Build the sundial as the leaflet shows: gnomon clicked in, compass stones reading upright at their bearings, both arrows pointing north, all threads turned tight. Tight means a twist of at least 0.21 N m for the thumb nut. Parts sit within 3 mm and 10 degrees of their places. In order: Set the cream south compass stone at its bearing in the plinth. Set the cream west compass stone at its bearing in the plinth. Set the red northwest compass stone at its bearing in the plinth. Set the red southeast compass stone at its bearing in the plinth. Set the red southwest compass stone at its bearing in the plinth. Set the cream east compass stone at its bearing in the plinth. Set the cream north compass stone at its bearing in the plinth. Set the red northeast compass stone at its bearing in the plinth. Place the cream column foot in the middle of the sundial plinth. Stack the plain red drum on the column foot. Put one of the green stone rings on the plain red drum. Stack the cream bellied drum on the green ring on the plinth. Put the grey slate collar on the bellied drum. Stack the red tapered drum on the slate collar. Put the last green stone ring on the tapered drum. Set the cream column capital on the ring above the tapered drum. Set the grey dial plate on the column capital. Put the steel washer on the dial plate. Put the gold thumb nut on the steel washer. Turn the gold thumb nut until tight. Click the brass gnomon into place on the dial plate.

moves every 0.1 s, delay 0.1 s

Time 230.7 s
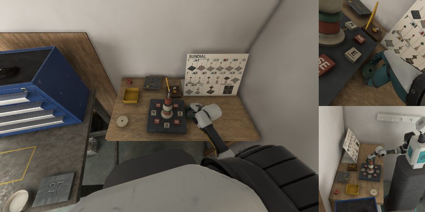C555 R551665343491600499485500599051t515511625i524577625m506577625r491540563l479539557e577623242

R496466503500492500500r500500497l500500498
R493451505500481500500r499500497l500500498
R490442508500470500500
R489442509500464500500r500501498l500501498
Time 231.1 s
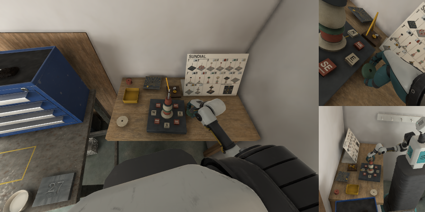C555 R549654344492600498473499596050t515511624i524577625m507576625r490540559l479540554e586617247

R489445509499462500500
R488447509499462500500
R488447509500461501500r499501499l500501499
R487445509500461501500
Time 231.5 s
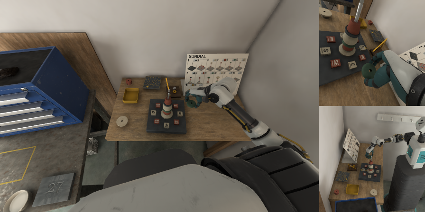C555 R545633347494600494430501572050t515511624i524576625m507576625r491541558l479541552e602599264

R488444509500464501500
R488446508500469501500r500501499
R490454507500478500500
R492466505500488500500
